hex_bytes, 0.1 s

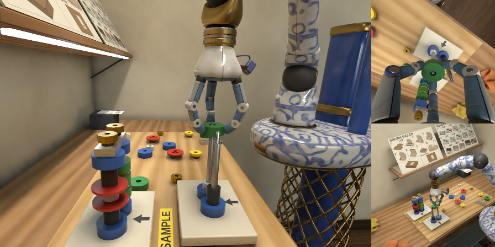R 60 109 427, 0 100 0, 8 0 -100, 42, tips 0 -28 146, 25 14 146, -27 15 146. Base. Camera 300, 1 25 97, 100 -4 0

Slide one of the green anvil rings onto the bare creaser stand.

8048078BF800800800CE7800800800800800800800800800800800800
